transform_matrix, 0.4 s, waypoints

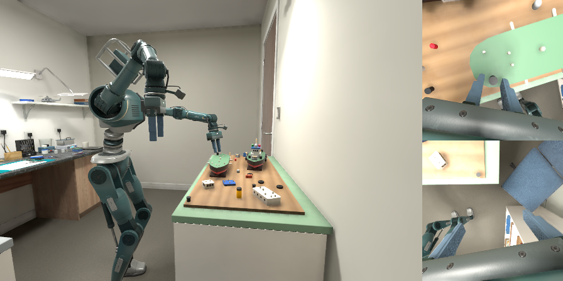R 356 -579 264, 0 0 -100, 0 -100 0, 110. L 617 -18 105, 18 -15 -97, -68 -74 -1, 31. Base. Camera 488 -1226 330, 7 99 -13, 100 -7 0
right matrix: 1.000 0.001 0.001 0.356 0.001 -1.000 -0.001 -0.579 0.001 0.001 -1.000 0.264; gripper: 0.110
left matrix: 0.714 -0.678 0.176 0.617 -0.660 -0.735 -0.155 -0.018 0.234 -0.005 -0.972 0.105; gripper: 0.031
base: 0.000 0.000 0.000

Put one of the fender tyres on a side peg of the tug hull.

right matrix: 1.000 0.001 0.001 0.355 0.001 -1.000 -0.001 -0.579 0.001 0.001 -1.000 0.264
left matrix: 0.623 -0.745 0.238 0.617 -0.675 -0.666 -0.318 0.036 0.396 0.037 -0.917 0.106; gripper: 0.044
